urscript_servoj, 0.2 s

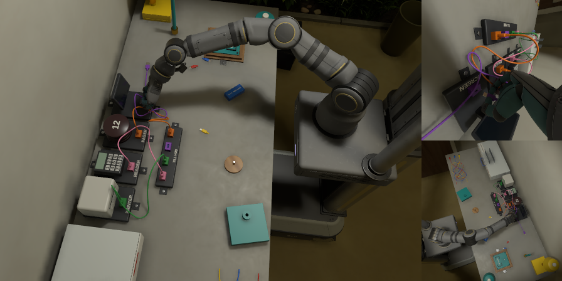R joints 32 68 54 60 -22 38 -114, 696 12 60, 66 -17 -74, -4 97 -25, 2, tips 15 28 90, 17 47 92, 5 38 52. Torso joints 541. Base. Camera 437 622 1047, 2 -44 -90, -99 -12 4
servoj([0.5568, 1.1874, 0.9382, 1.0423, -0.3775, 0.6705, -1.9895])
rq_move(249)
set_thumb([0.015, 0.028, 0.090])
set_index([0.017, 0.047, 0.092])
set_middle([0.005, 0.038, 0.052])
set_torso([0.541])
set_base([0.000, 0.000, 0.0000])

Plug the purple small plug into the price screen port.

servoj([0.5711, 1.2258, 0.9655, 1.0251, -0.3670, 0.6757, -2.0380])
rq_move(255)
set_thumb([0.016, 0.036, 0.086])
set_index([0.017, 0.039, 0.087])
set_middle([0.005, 0.038, 0.053])
set_base([0.000, 0.000, 0.0001])
